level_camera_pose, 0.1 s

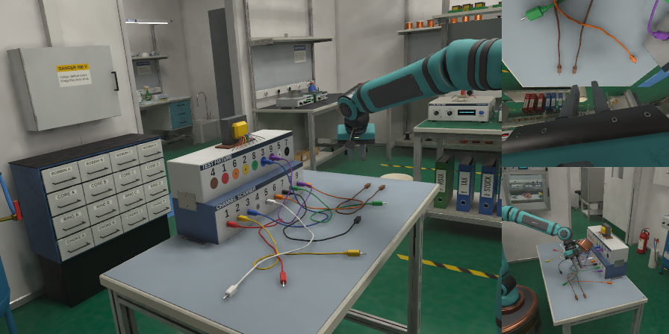R 318 334 1278, 11 84 53, -97 -1 22, 24. Camera 481, -2 26 97, 100 9 0
R579584569511584553403499522024

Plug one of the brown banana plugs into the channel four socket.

R595592577523587544412500547024
